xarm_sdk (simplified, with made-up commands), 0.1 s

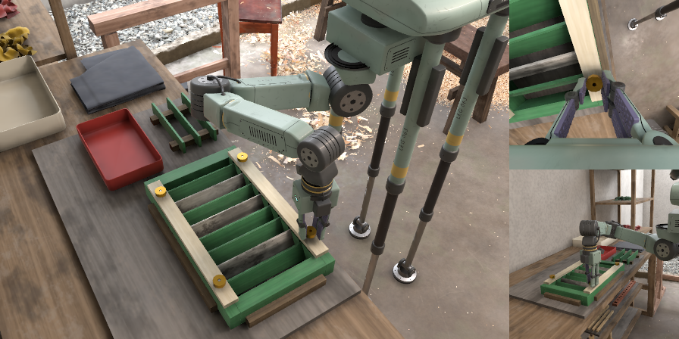R 524 244 108, 0 0 -100, -96 28 0, 25. Base. Camera 1007 747 981, -39 -59 -71, -83 56 0
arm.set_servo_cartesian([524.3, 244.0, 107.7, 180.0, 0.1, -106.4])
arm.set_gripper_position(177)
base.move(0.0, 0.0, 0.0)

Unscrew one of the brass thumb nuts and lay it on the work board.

arm.set_servo_cartesian([523.8, 243.1, 112.7, 179.9, 0.0, -106.5])
arm.set_gripper_position(0)
base.move(0.0, -0.1, 0.0)
